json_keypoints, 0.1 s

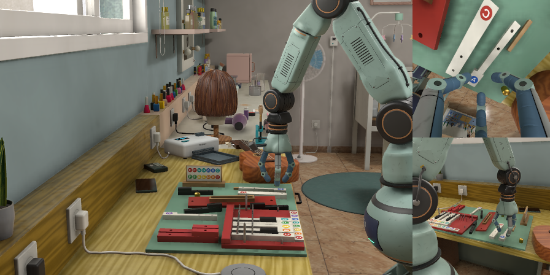R 290 -195 53, 1 0 -100, 1 -100 0, 43, tips 0 -29 147, 25 15 147, -25 14 147. Base. Camera 371 1483 521, 8 -98 -20, -100 -8 -1
{"arm": {"points": [288.7, -194.6, 173.3, 289.3, -163.6, 53.2, 289.8, -226.3, 53.4], "thumb": [0.0, -29.3, 146.7], "index": [25.3, 15.1, 146.7], "middle": [-25.4, 14.4, 146.9]}, "base": [0.0, 0.0, 0.000]}

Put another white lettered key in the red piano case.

{"arm": {"points": [289.4, -192.8, 169.3, 290.1, -161.7, 49.2, 290.5, -224.5, 49.4], "thumb": [0.0, -29.4, 146.7], "index": [25.2, 15.1, 146.7], "middle": [-25.5, 14.5, 146.8]}}
